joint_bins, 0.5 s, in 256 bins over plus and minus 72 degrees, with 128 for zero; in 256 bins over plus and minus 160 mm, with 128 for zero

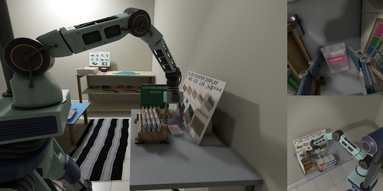R joints -2 64 19 73 -37 57 137, 606 68 25, -5 -26 -97, 98 -20 0, 72. Torso joints 405. Base. Camera 187 -548 400, 34 90 -28, 94 -35 3

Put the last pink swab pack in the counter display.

128 128 128 128 128 128 127 101 128 128 128 128
